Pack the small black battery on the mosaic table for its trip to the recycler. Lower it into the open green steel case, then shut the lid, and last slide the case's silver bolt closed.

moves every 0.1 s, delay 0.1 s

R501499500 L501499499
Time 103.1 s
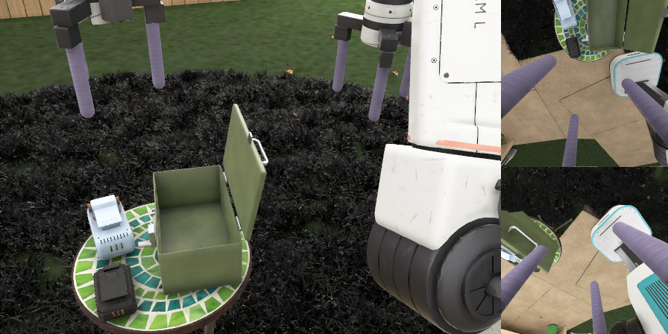C534 R550587418500600500594500535116e647520433 L450570387500600500594500535116e546498364

R507499507500502500500 L499509500500498500500
R516499519500506500500 L496524501500496500497
R524499530500509500500 L493537503500494500500e490510517
R529500537500511500500 L491545503500492501500e487513521
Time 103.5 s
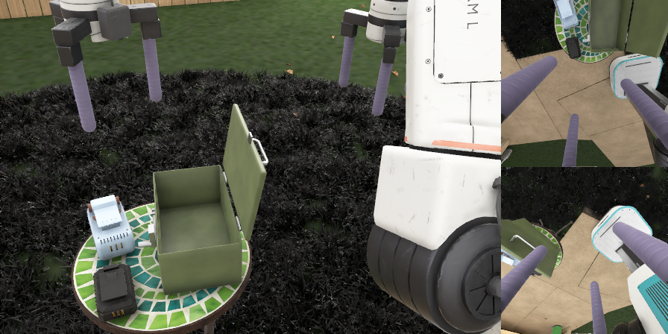C534 R554587423500600500596500529116e650520434 L449578387500600500592500539113e544499365

R530500539500512500500 L491548503500492501500e485514521
R530499538500512500500 L491548503500492500496e483515521
R528498534501510500500 L490549502500492500500e481516521
R523499529501509500500 L490549502500492501500e480517520
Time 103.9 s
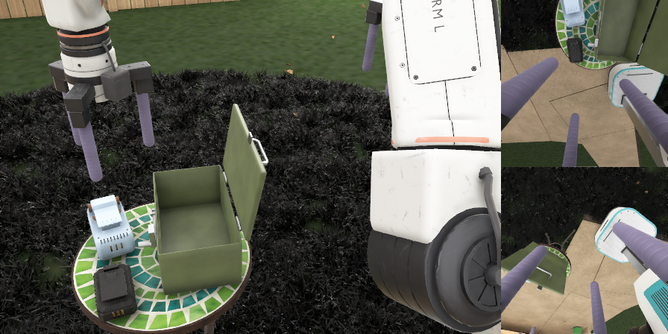C534 R567587441500600499599500512116e664523435 L444600389501600500587500550109e537505374

R515499519500506499500 L490548502501492501500e480519519
R507499507 L490548503501492501496e478521518
R501499500501500500500 L490549503500492500500e477522517
L490548503500492501500e476524517
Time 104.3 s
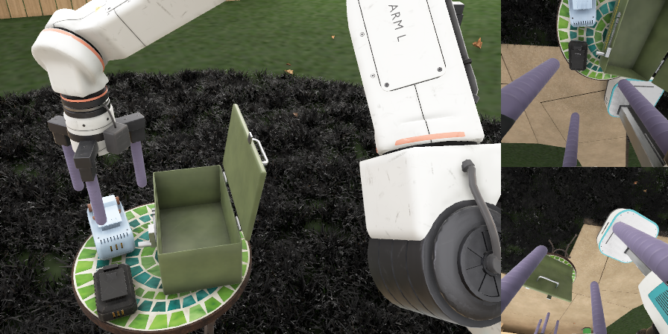C534 R572587448500600500600500505116e670524435 L439625390501600500579500562105e525515384

L490548503500492501500e477525516
R501499499 L490548503500492501497e475527515
L491548502501492501500e476529514
L493548502501492501500e478530513
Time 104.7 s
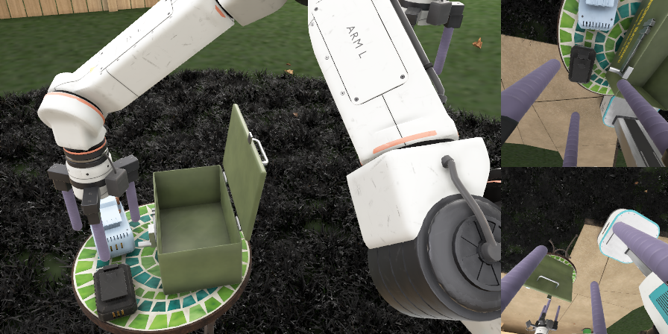C534 R572587448500600500600500505116e670524435 L434647392500600500570500571102e514527390

L495544501500493501500e480528510
L498537501500495500500e484524508
L500523500501497501500e490517505
L500508500
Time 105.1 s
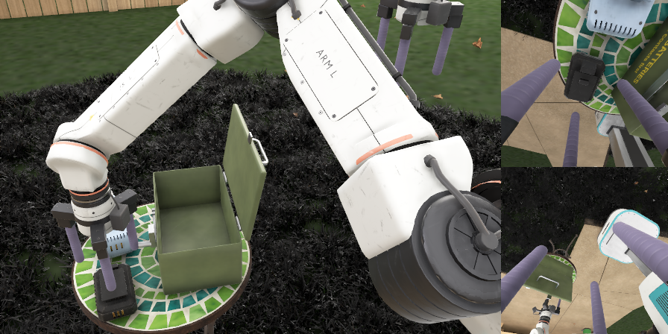C534 R572587448500600500600500505116e670524435 L432664392500600500564500577102e507536394

L501499500
L501498500500500500500
hold
hold
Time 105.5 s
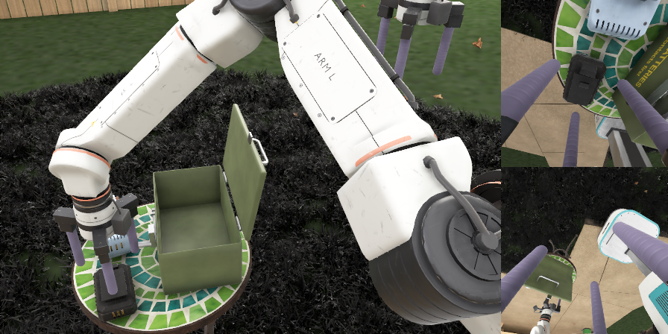C534 R572587448500600500600500505116e670524435 L432664392500600500564500577102e507537394

L501508499
L501524499
L500531500
L500528500e490521506
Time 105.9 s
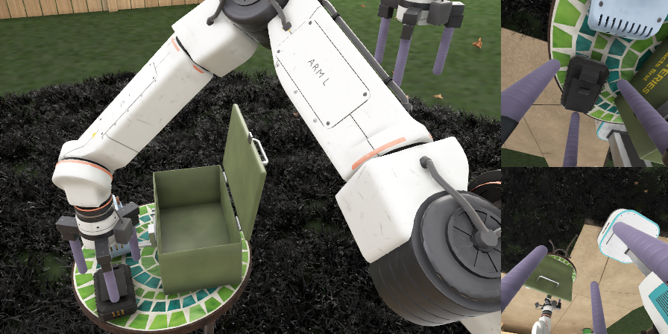C534 R572587448500600500600500505116e670524435 L432673392500600500564500577102e503542394

L501517499
L501506499
hold
L501498500500500500460
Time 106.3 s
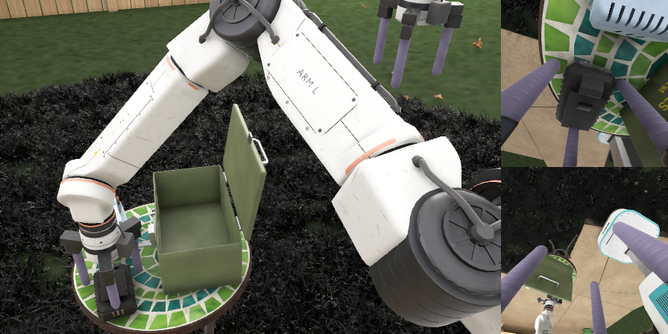C534 R572587447500600500600500505116e670524435 L432678392500600500564500577102e502545395

L501498500500500500460
L501498499500500500460
L501498499500500500460
L500498499500500500490
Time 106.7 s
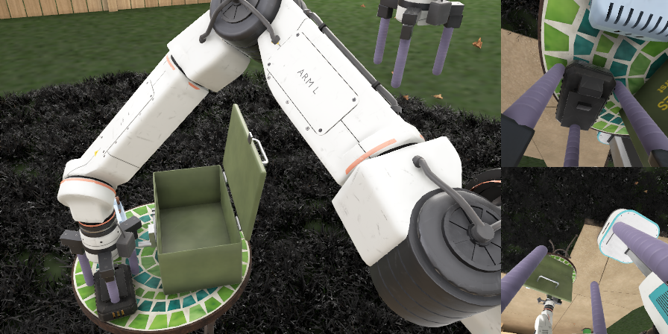C534 R572587448500600500600500505116e670524435 L432678392500600500564500577086e502545395

L500489499500500500490
L501473500500500500490
L501458500e515479497
L501449500500501501500e519476496
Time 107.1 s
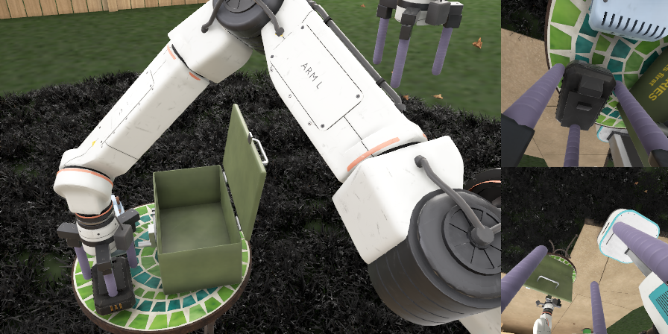C534 R572587448500600500600500505116e670524435 L432671392500600500564500577085e503541394

L501447500500502500500e518475494
L501448500500502500500
L507453504500502500500
L517458511499503500500
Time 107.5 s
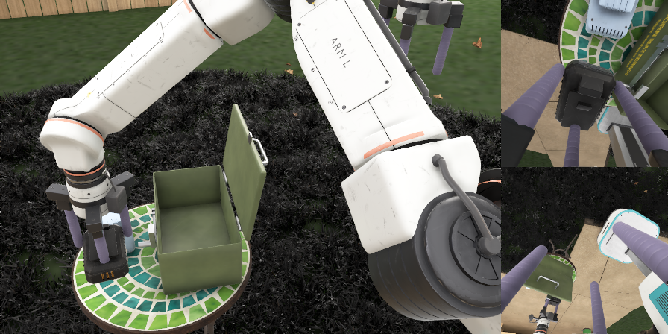C534 R572587448500600500600500505116e670524435 L432649392500600501566500575085e512529391

L528470519499503500500e533489503
L537487525500503500500e535497507
L541498528500503500500e533500508
L541501528500503499500e527496502
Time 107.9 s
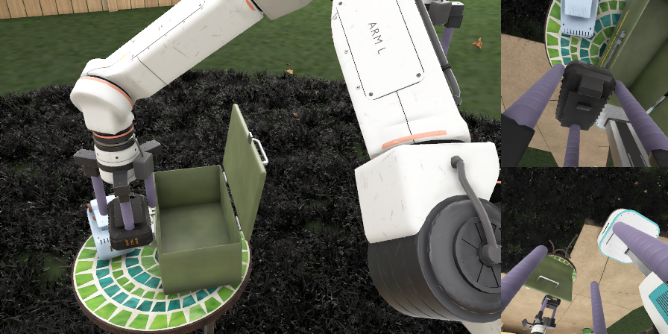C534 R572587448500600500600500505116e670524435 L448640404499600500570501572085e530522392

L541502528500503499500e517488493
L541501528500503500500e510484487
L537500526500503500500e506485487
L531500522e501489490
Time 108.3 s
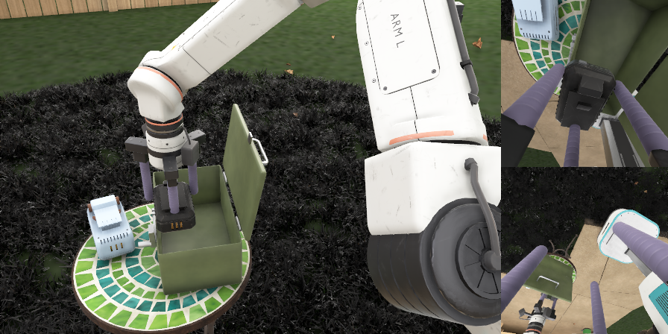C534 R572587447500600500600500505116e670524435 L465641416499600499573501569085e537516388

L520500514501502499500e498494494
L508499505e497498498
L502498500e497501500
Le498502501
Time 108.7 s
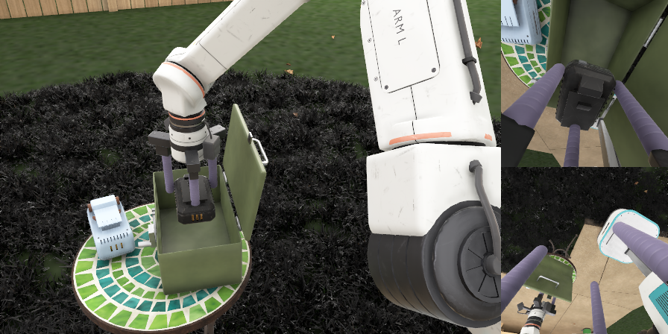C534 R572587448500600500600500505116e670524435 L470642420500600500574500567085e537514385

hold
hold
L501500499
L501511499
L501524499
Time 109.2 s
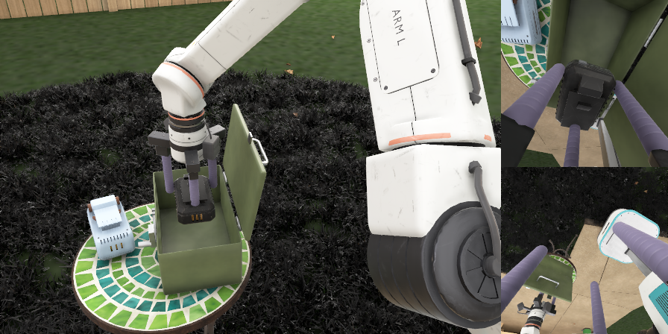C534 R572587448500600500600500505116e670524435 L470642420500600500574500567085e537514385

L500534500
L500540500
L500542499e484526518
L501540499e485526517
